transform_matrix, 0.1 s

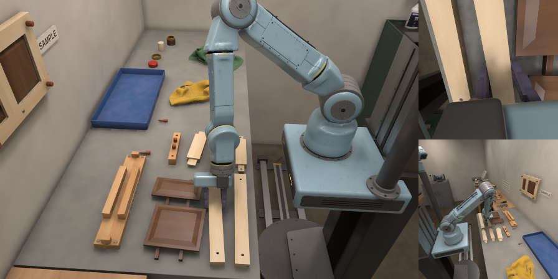R 395 238 21, -4 47 -88, 100 8 0, 35. Base. Camera 408 843 745, 3 -77 -63, -100 -6 2
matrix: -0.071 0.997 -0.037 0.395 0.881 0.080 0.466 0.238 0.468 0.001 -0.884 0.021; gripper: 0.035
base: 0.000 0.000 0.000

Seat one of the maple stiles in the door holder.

matrix: -0.071 0.997 -0.038 0.395 0.881 0.080 0.466 0.238 0.468 0.000 -0.884 0.026; gripper: 0.000
